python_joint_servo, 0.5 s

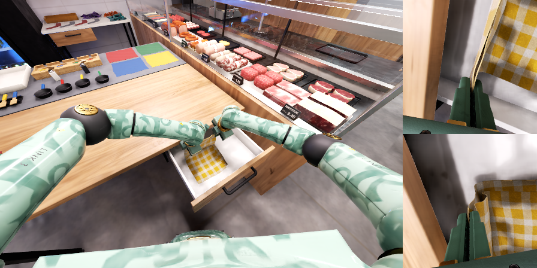R joints 63 25 -75 76 70 -72 -45, 589 -117 785, 34 16 -93, -83 -42 -37, 3. L joints 86 4 -116 79 84 -81 49, 515 34 784, 32 16 -93, -83 -43 -36, 3. Torso joints 320. Base. Head -4 52. Camera 149 -5 1349, 62 -4 -78, -7 -100 0
right.servo_j([1.097, 0.436, -1.316, 1.324, 1.222, -1.259, -0.779])
right.gripper.move(0.003)
left.servo_j([1.496, 0.078, -2.033, 1.371, 1.467, -1.419, 0.852])
left.gripper.move(0.003)
torso.move(0.320)
base.move(0.000, 0.000, 0.000)
head.move(-0.071, 0.901)

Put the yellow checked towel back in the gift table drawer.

right.servo_j([1.016, 0.515, -1.341, 1.442, 1.161, -1.252, -0.690])
right.gripper.move(0.002)
left.servo_j([1.442, 0.041, -2.077, 1.408, 1.419, -1.402, 0.931])
left.gripper.move(0.001)
torso.move(0.322)
